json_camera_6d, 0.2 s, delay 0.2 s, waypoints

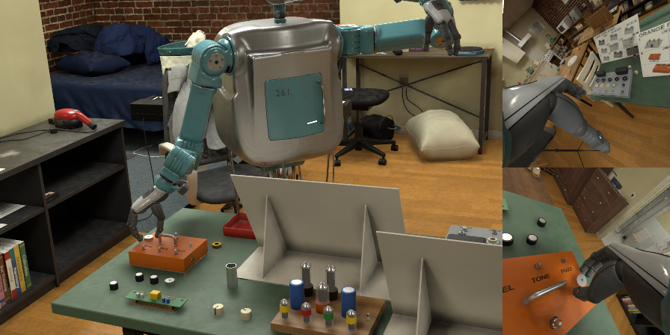R -282 185 1889, 6 95 31, -99 11 -13, 32, tips 15 23 124, 24 71 125, 6 71 125. L 533 -337 1952, 6 95 31, -41 -26 88, 96, tips 15 12 123, 21 -106 124, 4 -106 125. Base. Camera 807, -6 -95 -31
{"right": {"position": [-0.282, 0.185, 1.889], "rotation": [0.157, 0.299, -0.941, -0.986, 0.109, -0.130], "gripper": 0.032, "thumb": [0.015, 0.023, 0.124], "index": [0.024, 0.071, 0.125], "middle": [0.006, 0.071, 0.125]}, "left": {"position": [0.533, -0.337, 1.952], "rotation": [-0.912, 0.177, -0.370, -0.406, -0.260, 0.876], "gripper": 0.096, "thumb": [0.015, 0.012, 0.123], "index": [0.021, -0.106, 0.124], "middle": [0.004, -0.106, 0.125]}, "base": [0.000, 0.000, 0.000]}

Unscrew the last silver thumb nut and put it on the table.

{"right": {"position": [-0.282, 0.190, 1.891], "rotation": [0.158, 0.297, -0.942, -0.985, 0.108, -0.131], "gripper": 0.025, "thumb": [0.015, 0.027, 0.124], "index": [0.024, 0.065, 0.125], "middle": [0.006, 0.065, 0.125]}, "left": {"position": [0.533, -0.337, 1.952], "rotation": [-0.912, 0.177, -0.370, -0.406, -0.260, 0.876], "gripper": 0.096, "thumb": [0.015, 0.012, 0.123], "index": [0.021, -0.106, 0.124], "middle": [0.004, -0.106, 0.125]}, "base": [0.000, 0.000, -0.001]}
